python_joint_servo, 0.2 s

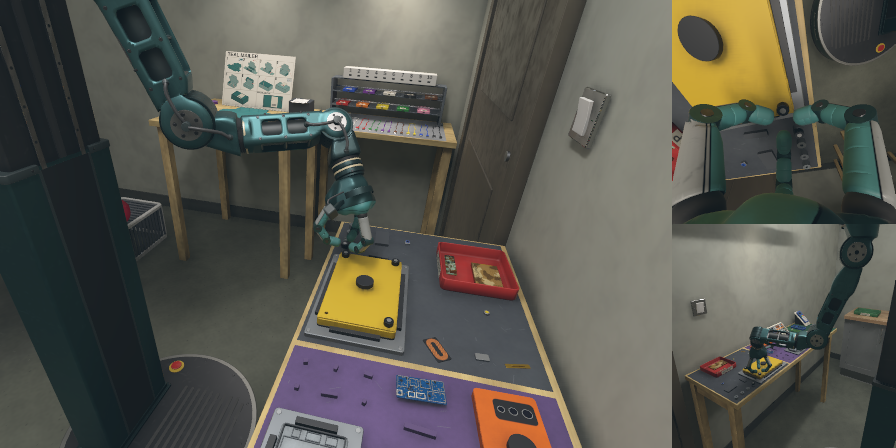R joints -22 13 82 -37 -79 -111, 475 93 893, 0 0 -100, -72 70 0, 25, tips 0 -21 136, 18 10 136, -18 10 136. Torso joints 829. Base. Camera 559 -566 1305, -14 87 -48, 98 19 6
arm.servo_j([-0.393, 0.224, 1.427, -0.646, -1.380, -1.940])
arm.gripper.move(0.025)
arm.move_thumb(0.000, -0.021, 0.136)
arm.move_index(0.018, 0.010, 0.136)
arm.move_middle(-0.018, 0.010, 0.136)
torso.move(0.829)
base.move(0.000, 0.000, 0.000)

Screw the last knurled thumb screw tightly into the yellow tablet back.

arm.servo_j([-0.411, 0.202, 1.478, -0.609, -1.330, -2.055])
arm.move_index(0.018, 0.011, 0.136)
